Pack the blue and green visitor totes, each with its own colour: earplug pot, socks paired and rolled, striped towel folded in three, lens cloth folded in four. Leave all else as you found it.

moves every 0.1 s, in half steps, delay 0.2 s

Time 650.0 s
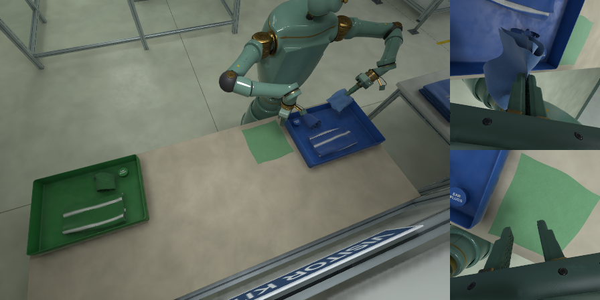C563 R587729411512599493451500413036e509666420 L680719454446582479424442471003e741670532

L497512498499500502500
L492526494498500506500
L487540490497500508500
L486546489495502509500
L486550489495502509500
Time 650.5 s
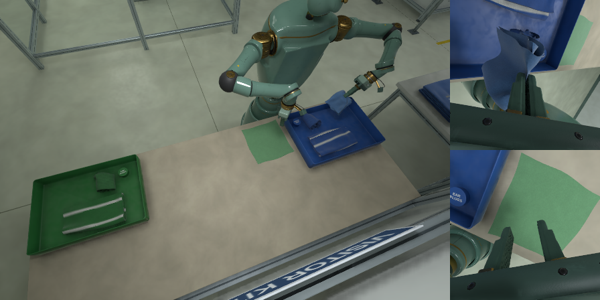C563 R587729411512599493451500413036e509666420 L679722453444580479425440471003e741671531

L487552487497500510500
L487550487495500509500
L489546491497500508500
L494540495498500506500
L498536499498500506500
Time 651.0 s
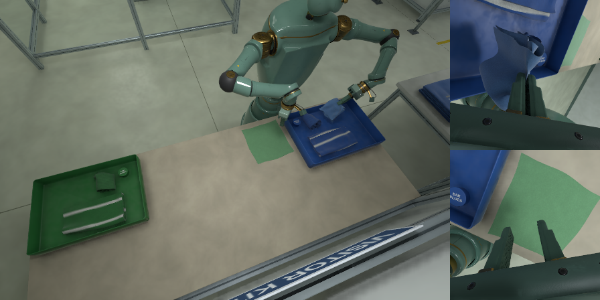C563 R587729411512599493451500413036e509666420 L676735450437574477430433475003e740677527

L502534501
L502532501498500503500
L506528502
L512524504
L520518507
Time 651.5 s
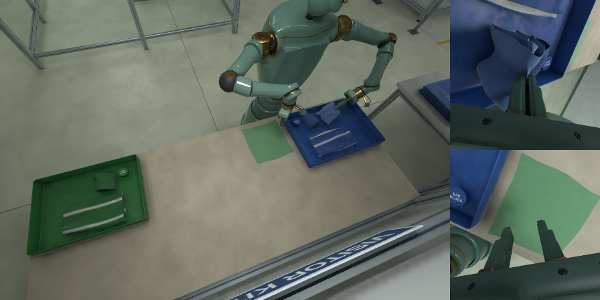C563 R587729411512599493451500413036e509666420 L675745450434571476433430476003e740682526

L525510509501500498500
L529508512501500496500
L529508512
L529508512501500498500
L529508512502500497500
